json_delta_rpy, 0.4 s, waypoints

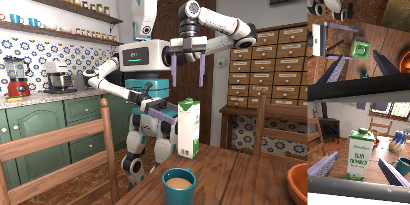R 279 359 156, 0 97 -26, 100 0 0, 128. L 280 390 295, 1 0 -100, -34 94 -1, 89. Camera 855 641 338, -80 -58 -19, -58 81 -2

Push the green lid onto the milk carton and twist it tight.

{"right": {"position": {"x": 0.0, "y": -66.9, "z": 11.9}, "rotation": {"roll": 0.0, "pitch": 0.1, "yaw": 0.1}}, "left": {"position": {"x": -0.8, "y": -20.5, "z": 29.9}, "rotation": {"roll": 0.2, "pitch": 0.4, "yaw": 0.0}, "grip": 1.00}}
